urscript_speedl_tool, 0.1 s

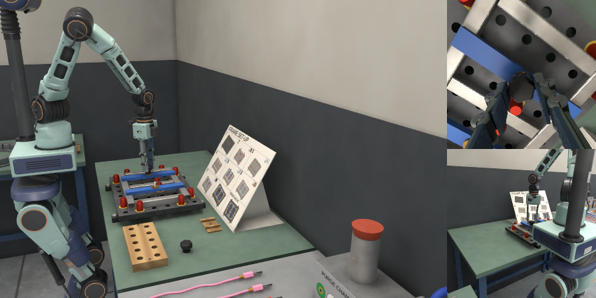R -312 537 1542, 1 100 -1, 32 0 95, 35. Base. Camera 1454, 0 29 96, 100 1 0

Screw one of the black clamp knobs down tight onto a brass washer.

speedl(in_tool([0.000, 0.000, 0.000, 0.02, 0.00, 2.09]), a=5)
rq_move(255)
set_base([0.000, 0.000, 0.00])
